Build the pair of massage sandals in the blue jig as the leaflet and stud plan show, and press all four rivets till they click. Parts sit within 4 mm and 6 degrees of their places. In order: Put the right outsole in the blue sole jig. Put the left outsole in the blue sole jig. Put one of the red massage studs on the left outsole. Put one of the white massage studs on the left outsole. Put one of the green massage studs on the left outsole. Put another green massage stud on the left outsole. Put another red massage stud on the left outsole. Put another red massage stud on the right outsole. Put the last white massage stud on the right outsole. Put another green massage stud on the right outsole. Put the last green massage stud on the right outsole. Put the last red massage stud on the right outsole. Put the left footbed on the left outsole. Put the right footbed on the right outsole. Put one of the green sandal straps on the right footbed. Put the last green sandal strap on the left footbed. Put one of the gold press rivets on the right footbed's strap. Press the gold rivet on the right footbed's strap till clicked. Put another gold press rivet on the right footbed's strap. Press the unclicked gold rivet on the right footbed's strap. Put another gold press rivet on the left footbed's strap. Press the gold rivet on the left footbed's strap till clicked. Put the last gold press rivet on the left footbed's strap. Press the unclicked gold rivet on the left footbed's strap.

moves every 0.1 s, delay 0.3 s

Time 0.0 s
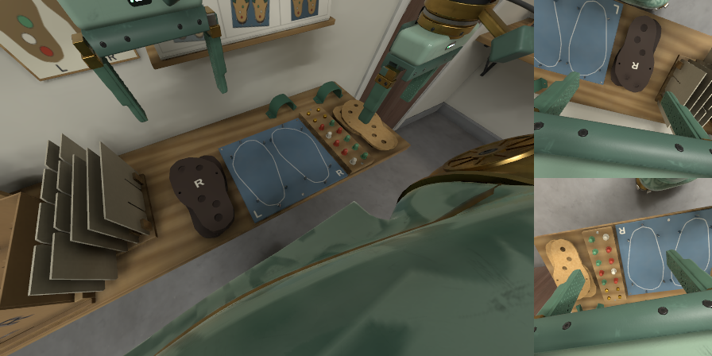C560 R559560322500600499414499448110e607479273 L470544308500600501414501448110e417495259 E469560

hold
B499497496
B498489487
R502500500 B496479475
L504500501 B494471465
B493466460
L501499499 B492464458
B492467460
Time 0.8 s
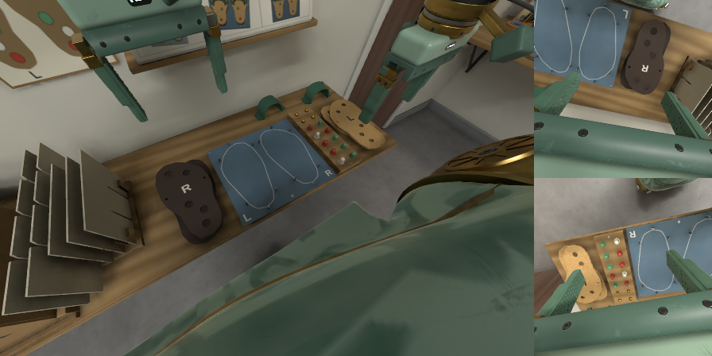C560 R559560322500600499414500448110e607478273 L470544308501600501414501448110e417495259 E469560

B494472466
B496480476
B498490488
hold
hold
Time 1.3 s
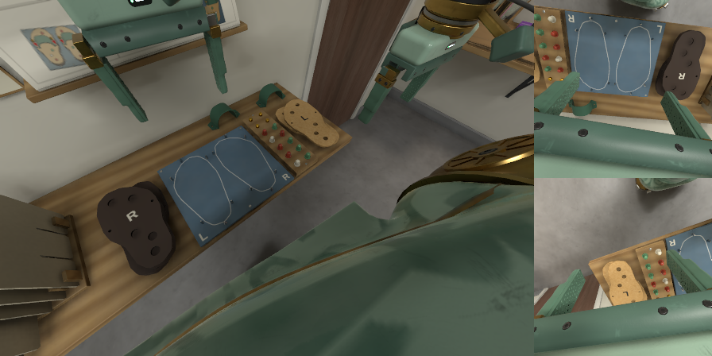C560 R559560322499600499414499448110e606479273 L470544308500600501414500448110e416495259 E469560

hold
hold
hold
hold
E501500
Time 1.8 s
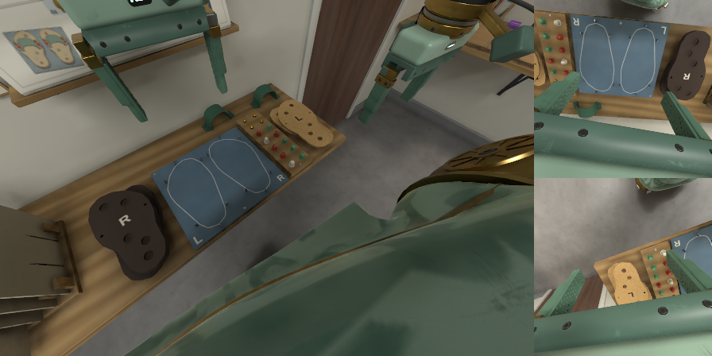C560 R559560322500600499414499448110e606479273 L470544308500600501414501448110e417495259 E469560

E514492
E541477
E573460
E595447
E599445
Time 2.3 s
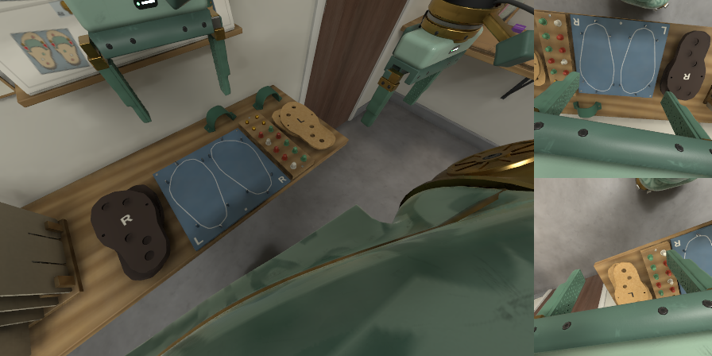C558 R564561318500600499411499454110e609479266 L475545309500600501411501454110e419496263 E472558

E582454
E551472
hold
hold
hold
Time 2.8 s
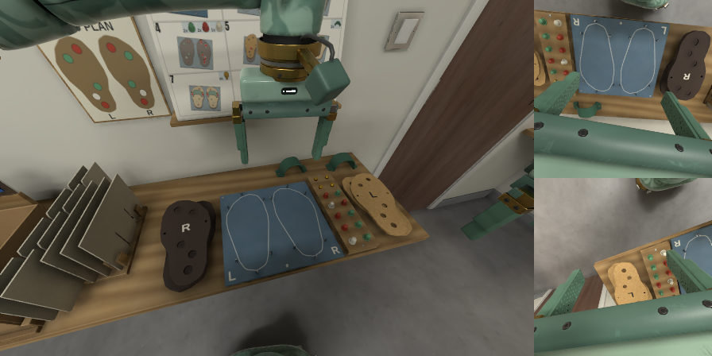C544 R595566278499600499400499497110e613484212 L511550309501600500400501497110e441501293 E498543

hold
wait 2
R502500500502491501500e515517492 L494502496497491501500
R505500500505482501500e528535486 L487505493494482503500
R507502501507477501500e526538485 L485507491492477504500
R506503502507474501500e520533486 L483507491491474505500
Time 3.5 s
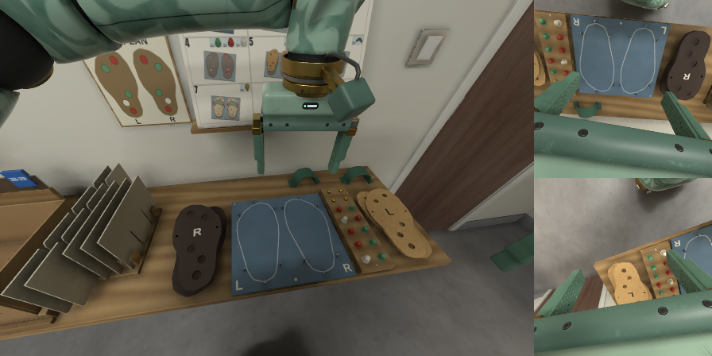C543 R597566275499600500400499499110e615487207 L513550309500600500400500498110e442502295 E500543

R505503503508472501500 L481509491491472506500
R505504504509470500500 L480510491491470506500
R504505505509468499500 L481510491491468506500
R503506505509468498500 L481510491491468507500
R502507506509469497500 L481510493492468508500
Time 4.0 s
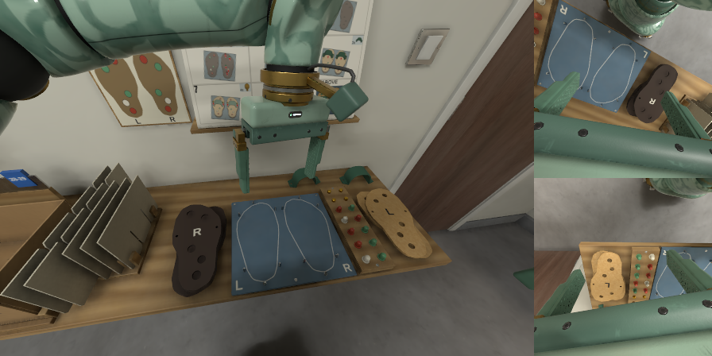C543 R600567276493599513413500451110e626507199 L504555304496598483413488452110e435506297 E500543

R501508507509469496500 L482511494494467508500
R500509509508468495500 L483512494495467508500
R499510510508468495500 L483512495496468508500
R499511511509469494500 L483513497497468508500
R498511512509469493500 L483513497498467509500
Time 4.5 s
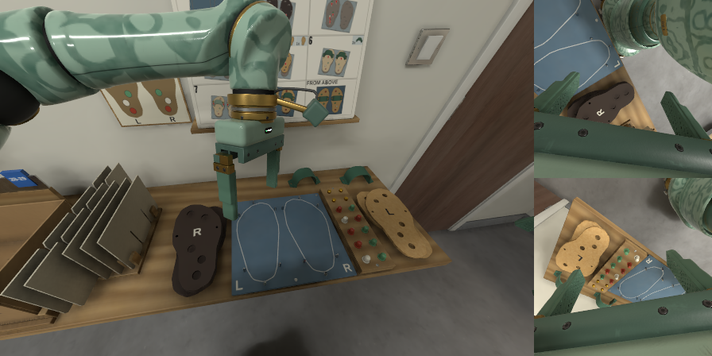C543 R601571280486596523457515411110e631521197 L494561300500594467460469413110e423514299 E500543

R497511513508468493500 L483514498499467509500
R496512515507468492500 L483515499500467509500
R495513516507469491500 L483516499501468510500
R495513517507469491500 L482517500502468510500
R495513518506469490500 L482518500503467509500
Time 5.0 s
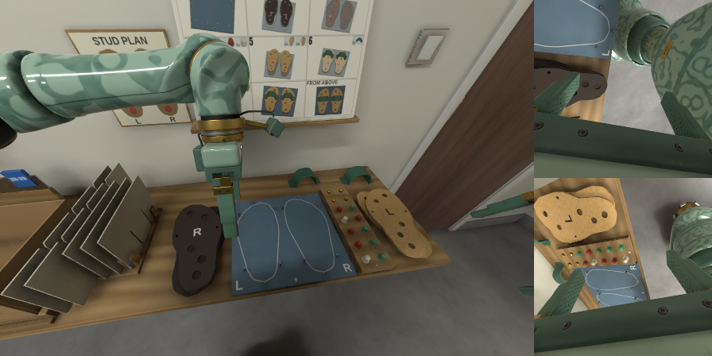C543 R600578287481594528519531407110e635529203 L484569298507593465524464410110e410522297 E500543

R494513519506469489500 L481518500504467509500
R494514520505470488500 L480519501504467509500
R494513521505470488500 L480519501505468509500
R493513522504470487500 L480520501506468509500
R493512522503471486500 L479520501507468508500
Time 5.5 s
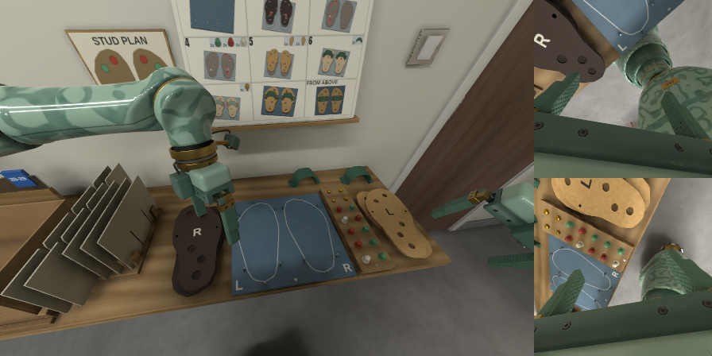C543 R597586297482594527574532440110e638535217 L474579299510596475578477442110e398527292 E500543

R494511521503473487500 L479520501507469508500
R494509519503475488500 L480519501507471507500
R494508517502479489500 L482517501507474506500
R495507515502483490500 L484518500506478505500
R497504508501490494500 L489528500504486503500
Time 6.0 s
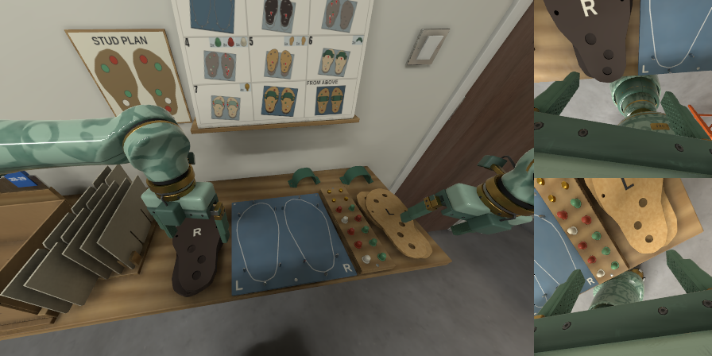C543 R594593309490596525599512492110e639542235 L463590299505600492600495498110e389532286 E500543

L495537500503493501500
R500499500 L499534500
L500526500
L500513500
L500503499
